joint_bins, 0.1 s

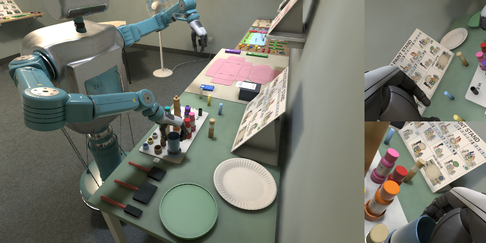R joints 105 31 -110 106 55 -47 60, 535 -52 859, 0 0 -100, 84 55 0, 45, tips 15 15 124, 21 74 125, 4 75 125. L joints 116 88 -78 115 98 -77 7, 448 386 1073, 0 0 -100, -93 38 0, 12, tips 15 -28 124, 15 -66 125, 6 -43 74. Torso joints 237. Base. Camera 854 -592 1419, -37 71 -61, 89 45 -1

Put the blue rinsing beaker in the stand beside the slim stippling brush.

128 128 128 128 128 128 128 79 128 128 128 128 128 128 128 128 128 128 128 128 128 128 128 128 33 128 128 128 128 128 128 128 128 128 128 128 128 128
